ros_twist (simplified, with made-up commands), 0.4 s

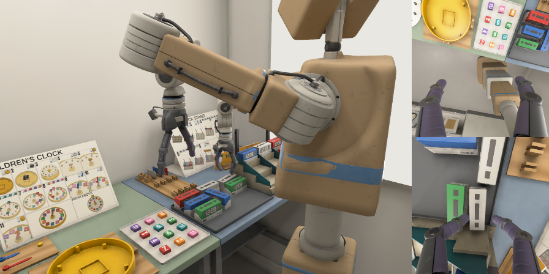R 482 -341 94, 0 0 -100, 98 -17 0, 42, tips 0 -29 146, 0 30 147. L 368 180 339, 0 0 -100, 0 -100 0, 126, tips 0 75 146, 0 -74 147. Base. Camera -98 811 636, 49 -83 -29, -87 -50 -3

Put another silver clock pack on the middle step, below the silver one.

right_twist: {linear: {x: -0.006, y: 0.000, z: -0.017}, angular: {x: 0.00, y: 0.00, z: 0.00}}
right_gripper: {position: 0.043}
right_thumb: {thumb_x: 0.000, thumb_y: 0.000, thumb_z: 0.000}
right_index: {index_x: 0.000, index_y: 0.000, index_z: 0.000}
left_twist: {linear: {x: 0.000, y: 0.000, z: 0.000}, angular: {x: 0.00, y: 0.00, z: 0.00}}
left_gripper: {position: 0.126}
left_thumb: {thumb_x: 0.000, thumb_y: 0.000, thumb_z: 0.000}
left_index: {index_x: 0.000, index_y: 0.000, index_z: 0.000}
cmd_vel: {linear: {x: 0.000, y: 0.000}, angular: {z: 0.000}}
